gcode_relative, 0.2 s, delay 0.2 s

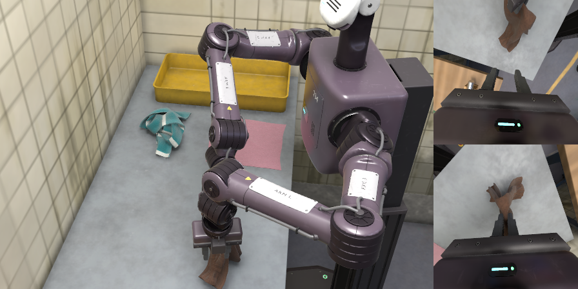R 397 125 165, 6 5 -100, 72 69 8, 8. L 415 274 214, 0 -18 -98, -100 0 0, 39. Base. Camera 508 1128 1266, -8 -77 -64, -99 11 0

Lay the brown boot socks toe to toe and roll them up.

T1 G91 G1 X-2.9 Y-17.6 Z-9.5 A3.7 B-3.8 C-0.1 S7.8
